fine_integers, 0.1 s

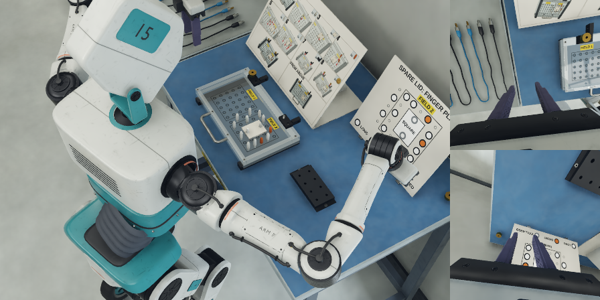R 490 -526 110, 46 -7 -88, 16 99 0, 40. L 514 241 128, 0 0 -100, -36 -93 0, 56. Base. Camera -398 -762 1402, 41 40 -82, 66 -75 -4
48973,-52561,10981,2180,26475,-499,4025,51396,24124,12844,30861,-5770,-5,5552,0,0,0

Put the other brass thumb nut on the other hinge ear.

49444,-57887,10948,531,25994,-172,4025,51398,24135,12839,30870,-5771,-9,5552,1,-1,3
